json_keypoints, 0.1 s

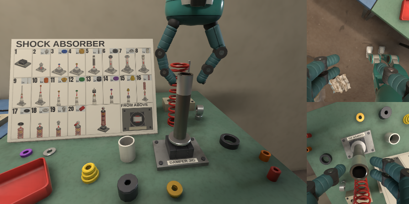R 355 -273 203, 1 -1 -100, 70 72 0, 39, tips 0 -29 145, 12 27 146, -12 28 146. L 319 301 311, 0 0 -100, 0 -100 0, 60, tips 0 39 145, 12 -38 146, -12 -38 146. Base. Head -38 25. Camera 180 -56 271, 72 -56 -42, -61 -79 0
{"right": {"points": [354.3, -271.8, 323.4, 334.4, -294.0, 203.4, 375.8, -251.5, 203.4], "thumb": [0.0, -28.8, 145.4], "index": [11.5, 27.5, 146.5], "middle": [-11.5, 27.8, 146.3]}, "left": {"points": [318.5, 300.9, 431.1, 318.5, 261.3, 311.0, 318.6, 340.8, 311.1], "thumb": [0.0, 39.0, 145.3], "index": [11.5, -37.7, 146.1], "middle": [-11.5, -37.7, 146.1]}, "base": [0.0, 0.0, 0.000], "head": [-0.658, 0.431]}

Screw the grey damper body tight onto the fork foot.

{"right": {"points": [354.4, -271.7, 323.4, 335.0, -293.3, 203.4, 375.2, -252.1, 203.3], "thumb": [0.0, -26.4, 145.4], "index": [11.5, 25.0, 146.4], "middle": [-11.5, 25.7, 146.3]}, "left": {"points": [318.5, 300.8, 431.3, 318.5, 260.9, 311.3, 318.6, 340.9, 311.4], "thumb": [0.0, 39.3, 145.4], "index": [11.5, -38.0, 146.1], "middle": [-11.5, -38.0, 146.1]}}
